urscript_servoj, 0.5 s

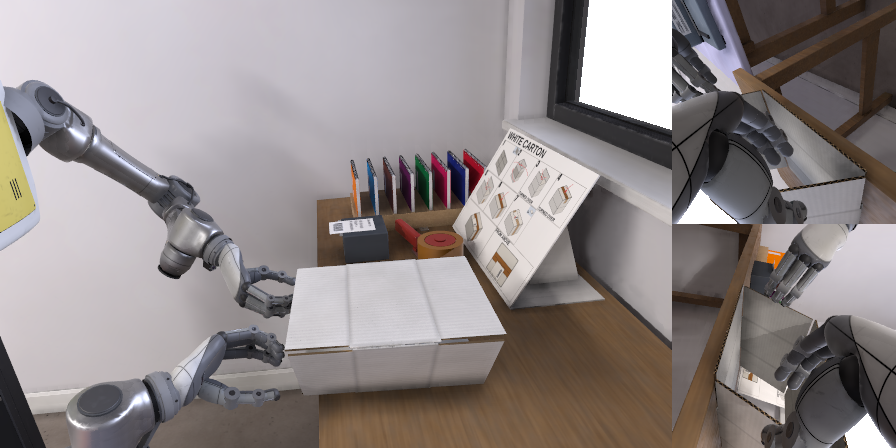R joints 5 39 -34 102 -48 9 19, 595 -151 879, 92 16 -35, -4 95 31, 46, tips 14 20 134, 25 82 136, 6 82 135, -11 82 131. L joints 24 40 -63 120 -13 -50 -31, 586 91 877, 92 16 -35, -5 95 31, 46, tips 13 -20 134, 24 -82 135, 6 -82 135, -11 -82 132. Torso joints 751. Base. Camera 767 -741 1365, -8 92 -38, 99 5 -9
servoj([0.0876, 0.6748, -0.5977, 1.7827, -0.8456, 0.1496, 0.3391]) # right
rq_move(143) # right
set_thumb([0.014, 0.020, 0.134]) # right
set_index([0.025, 0.082, 0.136]) # right
set_middle([0.006, 0.082, 0.135]) # right
set_ring([-0.011, 0.082, 0.131]) # right
servoj([0.4152, 0.6954, -1.0965, 2.0891, -0.2263, -0.8805, -0.5389]) # left
rq_move(141) # left
set_thumb([0.013, -0.020, 0.134]) # left
set_index([0.024, -0.082, 0.135]) # left
set_middle([0.006, -0.082, 0.135]) # left
set_ring([-0.011, -0.082, 0.132]) # left
set_torso([0.751])
set_base([0.000, 0.000, 0.0000])

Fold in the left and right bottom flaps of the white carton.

servoj([0.1758, 0.6480, -0.6054, 1.6800, -0.8158, 0.1762, 0.3418]) # right
rq_move(142) # right
set_middle([0.006, 0.082, 0.136]) # right
servoj([0.4772, 0.6919, -1.0771, 2.0020, -0.1554, -0.8196, -0.5421]) # left
rq_move(140) # left
set_thumb([0.014, -0.019, 0.134]) # left
set_ring([-0.011, -0.082, 0.131]) # left
set_base([0.000, 0.000, -0.0001])
